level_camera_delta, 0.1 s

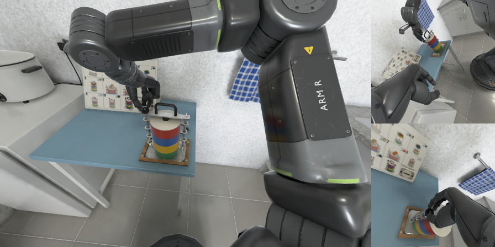R -123 245 351, -1 100 1, 37 -1 93, 13, tips 15 33 124, 24 60 125, 6 62 126, -10 40 66, -21 39 59. L -455 179 16, 1 100 0, -70 1 -72, 5, tips 15 -32 124, 15 -62 126, 6 -43 74, -10 -40 66, -22 -39 59. Base. Head -31 35. Camera 1281, 5 67 74, 100 -8 0

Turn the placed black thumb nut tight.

R501498497499498500498t500500500i500500500m499495500r500500500l499500499 L499500500500500500501t500500500i500500500m500500500r500500501l500501500 B500500500
